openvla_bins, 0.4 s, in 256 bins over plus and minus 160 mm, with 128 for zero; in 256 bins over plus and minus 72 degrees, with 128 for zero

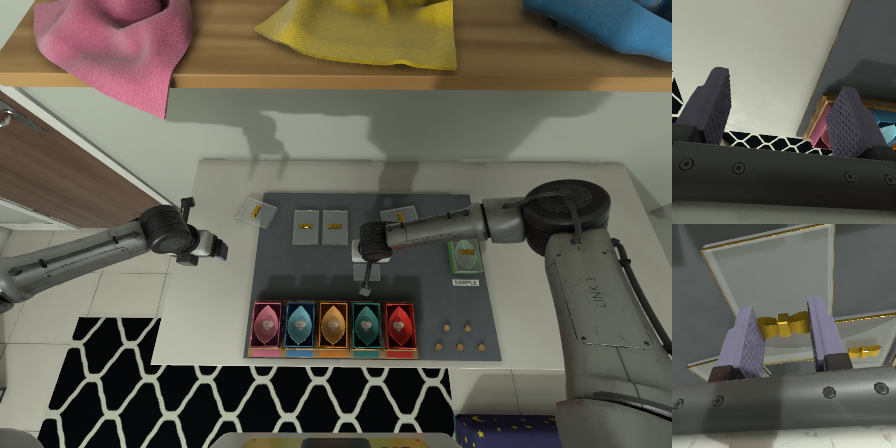R 89 100 754, 0 36 93, -100 -1 0, 38. L -335 74 675, 0 37 93, 100 1 0, 81. Base. Head 0 69. Camera 823, 0 -36 -93

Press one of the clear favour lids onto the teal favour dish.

126 192 91 128 128 128 100 128 128 128 128 128 128 219 128 128 128 128 128
